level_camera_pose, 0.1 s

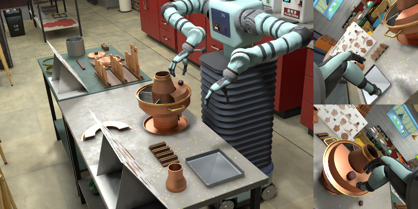R 61 686 1743, -6 100 -2, -93 -6 -37, 37, tips 12 15 104, 17 66 105, 3 64 105. L 202 705 1431, 0 100 0, 95 0 32, 81, tips 12 10 103, 18 -89 104, 4 -89 105. Base. Camera 1687, -3 44 90, 100 7 0
R515672686494600498407494463037t500500500i500500500m500500500 L550676608500600500595500532081t500500500i500500500m500500500 B500500500

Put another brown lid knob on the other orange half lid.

R511672694496600498409495459037t500499500i501498500m500500501 Lt501500500
